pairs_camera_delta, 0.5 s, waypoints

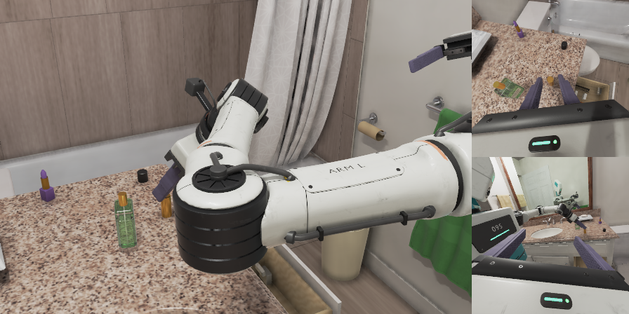R 405 -187 968, -72 38 -59, -63 3 78, 128. L -120 56 923, -50 51 70, 61 -36 70, 42. Camera 900, 0 -89 -45

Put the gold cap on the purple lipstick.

R: position x=+0 y=+0 z=+0 | L: position x=-11 y=+25 z=+21 rotation rx=+0.1 ry=+0.0 rz=+0.0
